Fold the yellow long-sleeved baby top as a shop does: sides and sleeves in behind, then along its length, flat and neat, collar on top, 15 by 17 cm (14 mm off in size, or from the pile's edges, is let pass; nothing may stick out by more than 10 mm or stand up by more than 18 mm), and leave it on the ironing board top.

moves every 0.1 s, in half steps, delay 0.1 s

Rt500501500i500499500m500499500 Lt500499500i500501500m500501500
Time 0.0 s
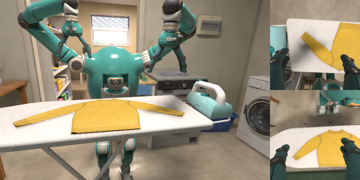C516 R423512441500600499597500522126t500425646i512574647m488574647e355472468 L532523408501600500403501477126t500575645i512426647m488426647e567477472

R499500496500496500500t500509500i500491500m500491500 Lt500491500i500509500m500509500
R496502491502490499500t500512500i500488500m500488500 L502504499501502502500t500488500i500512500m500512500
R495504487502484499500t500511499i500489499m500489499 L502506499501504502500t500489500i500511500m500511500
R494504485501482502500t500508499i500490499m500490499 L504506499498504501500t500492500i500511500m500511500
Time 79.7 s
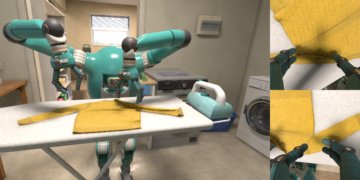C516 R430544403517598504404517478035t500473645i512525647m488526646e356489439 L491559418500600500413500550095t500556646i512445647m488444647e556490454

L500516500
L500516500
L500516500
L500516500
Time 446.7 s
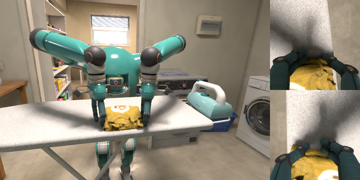C516 R465568380504600501458501591026t500478646i512521647m488521647e400496417 L510569384497600500495499400040t500529646i512472647m488472647e548497448

R489500500 L510500503
R489498498 L511498502
R486498497 L513498501
R486498497 L514498503
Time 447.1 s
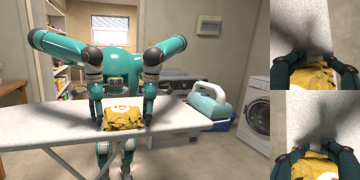C516 R463568379504600501458501591026t500478646i512521647m488521647e398496417 L512568384497600500495499400040t500529646i512472647m488472647e550497449

R484496498e489492504 L515496505
R482492498499500498500 L517492504499500503500
R482488498499500496500 L519488505
R478486500500500496500 L520486507498500505500
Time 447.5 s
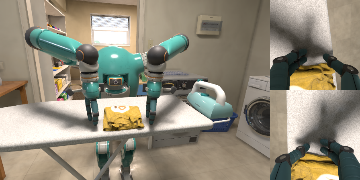C516 R459566379505600501458501591026t500478646i512521647m488521647e395495418 L515567385496600499495499400040t500529646i512472647m488472647e553496450

R478482500500500494500 L518482508498500507500
R477478500499502492500 L521478509498500507500
R477474500501500491500 L521474511497500508500
R475472501501500491500 L521472511497500510500
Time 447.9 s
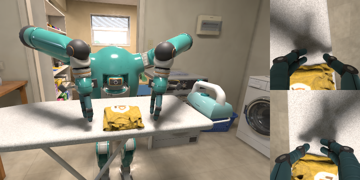C516 R454562379510600500459504591026t500478646i512521647m488521647e388494419 L520563387491600498495497400040t500529646i512472647m488472647e558494454

R475474501501500491500 L521474511497500510500
R474474499500500489500 L521474511497500510500
R476474499500500489500 L520472512497500510500
R477474500501500491500 L520474512497500510500
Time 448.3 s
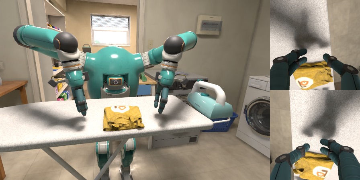C516 R449556379517599500459507591026t500478646i512521647m488521647e380493422 L524557389484599495495494400040t500529646i512472647m488472647e565493459

R479476502501500491500 L519476510497500510500
R481478501499500492500 L516478509498500507500
R483482500500500494500 L514482508498500507500
R489490500500500496500 L508490505
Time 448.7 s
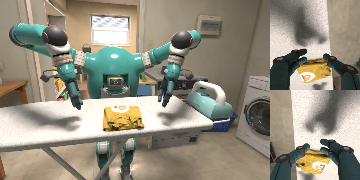C516 R445552379523597500459509591026t500478646i512521647m488521647e374493425 L527553391479597493496492400040t500529646i512472647m488472647e570492464

R497496499
L500500500
hold
Rt500496500i500504500m500504500 L500498500t500504500i500496500m500496500
R499494503t500487500i500512500m500512500 L501494502t500512500i500488500m500488500
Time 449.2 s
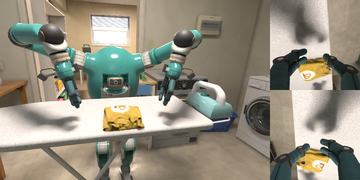C516 R444550379525597500459510591026t500478646i512521647m488521647e372493426 L528551392477597493496492400040t500529646i512472647m488472647e572492465

R498486505t500480500i500520500m500520500 L501488504t500520500i500480500m500480500
R496482506t500475500i500525500m500525500 L501482508t500524500i500475500m500475500
R496480506t500474500i500527500m500527500 L501480508t500526500i500474500m500474500
R495478508t500474500i500525500m500525500 L502478510t500527499i500473499m500473499
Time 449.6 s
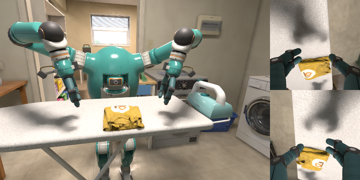C516 R443548380525597500460510591064t500459646i512540647m488539647e371492427 L528549393477597493496492400078t500548646i512453647m488453647e572491466

R495476510t500476500i500525500m500525500 L502478510t500516500i500482499m500482499
R495474510t500486500e495484510 L501476513t500507500i500490499m500490499
R494474511t500493500i500509499m500509499 L501474515t500505499
R492474514t500495498 L502472516t500503499
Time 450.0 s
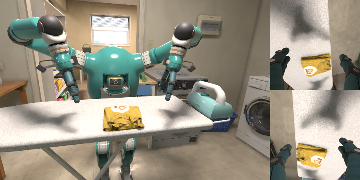C516 R442543382525597500460510591126t500428646i512572647m488571647e370490428 L529544395477597493496492400126t500572646i512427647m488427646e573489468

R491476514t500498499 L502474516
R491474516 L502474516
R489474517 L503474518
R490474519 L503476520
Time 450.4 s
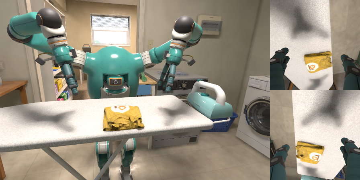C516 R441537385525597500459510591126t500425645i512574647m488574647e368488431 L529538399477597493496492400126t500575645i512426647m488426646e574487471

R490476519 L502476521e505486518
R488478520 L502476523e505486518
R488478520 L503476525e508488521
R489478521498500501500 L503476525499500498500
